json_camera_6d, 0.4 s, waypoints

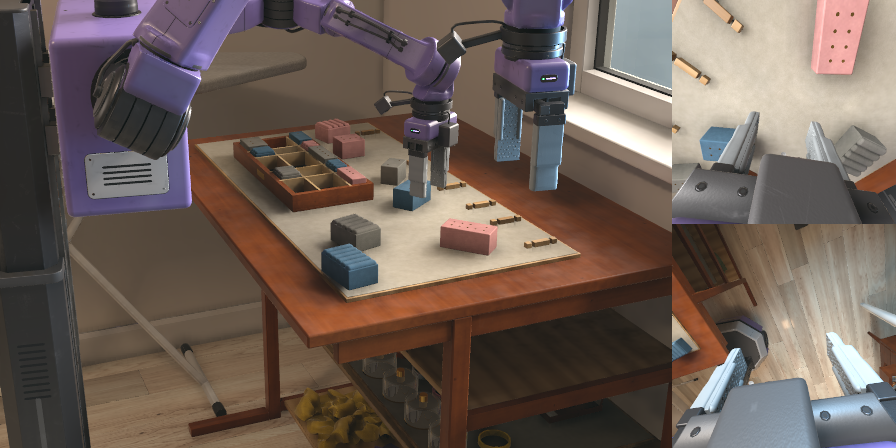R 209 -67 1127, 1 93 37, 22 36 -91, 94. L 159 -68 1754, 0 93 37, -60 30 -74, 56. Base. Camera 679, -1 -93 -37
{"right": {"position": [0.209, -0.067, 1.127], "rotation": [0.976, -0.086, 0.199, 0.216, 0.360, -0.908], "gripper": 0.094}, "left": {"position": [0.159, -0.068, 1.754], "rotation": [0.801, 0.223, -0.555, -0.598, 0.296, -0.745], "gripper": 0.056}, "base": [0.000, 0.000, 0.000]}

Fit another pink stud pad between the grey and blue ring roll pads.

{"right": {"position": [0.209, -0.067, 1.127], "rotation": [0.976, -0.085, 0.199, 0.216, 0.362, -0.907], "gripper": 0.094}, "left": {"position": [0.214, -0.033, 1.673], "rotation": [0.885, 0.164, -0.436, -0.466, 0.329, -0.822], "gripper": 0.056}, "base": [0.000, 0.000, 0.000]}
